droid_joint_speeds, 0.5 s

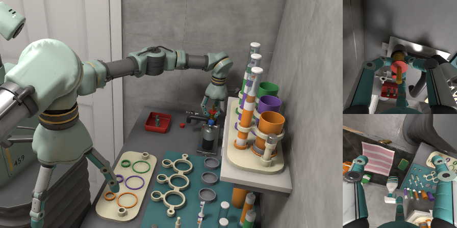R joints 122 38 -78 111 -106 139 119, 361 -162 396, 0 0 -100, 0 100 0, 142, tips 0 -82 147, 71 41 147, -71 41 147. L joints 87 69 -92 40 -119 103 -95, 433 711 91, 0 0 -100, 83 -55 0, 26, tips 0 19 146, 15 -16 145, -22 -5 145. Torso joints 407. Base. Camera 669 -507 841, -28 80 -53, 93 37 7

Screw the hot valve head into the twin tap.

[0.00, 0.00, 0.00, -0.01, 0.00, 0.00, 0.00, 0.00, 0.000, 0.000, 0.000, 0.000, 0.000, 0.000, 0.000, 0.000, 0.000, -0.01, -0.02, 0.01, -0.04, -0.01, 0.00, 0.14, 0.92, -0.002, 0.002, 0.001, 0.003, 0.002, 0.000, 0.003, -0.007, 0.000, 0.000, 0.000, 0.000, 0.000]
